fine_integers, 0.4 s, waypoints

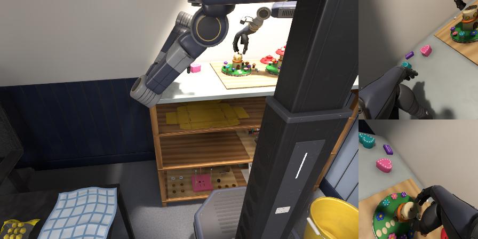R 574 -91 985, 0 0 -100, 93 36 -1, 44, tips 15 17 124, 24 76 125, 6 75 126, -10 40 66, -22 39 59. L 407 234 975, 0 0 -100, -100 0 0, 96, tips 15 12 123, 21 -106 124, 4 -106 125, -13 -107 122, -28 -104 102. Base. Camera -532 367 1303, 83 -8 -55, -11 -99 -3
57436,-9088,98541,-17796,-25869,87,4366,1520,1684,12449,2350,7558,12542,641,7543,12559,-1001,4015,6597,-2163,3898,5948,40669,23412,97471,22196,-22195,-10,9600,1504,1198,12309,2111,-10566,12424,401,-10620,12530,-1255,-10690,12154,-2815,-10437,10222,0,0,0

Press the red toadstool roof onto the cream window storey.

60800,-16569,97341,-18234,-25654,-13,3126,1524,2852,12238,2350,6893,12443,640,6949,12346,-1000,4014,6388,-2150,3898,5837,40704,23387,97465,22203,-22202,-7,9600,1504,1198,12309,2111,-10566,12424,401,-10620,12530,-1255,-10690,12154,-2815,-10436,10222,-3,-4,0
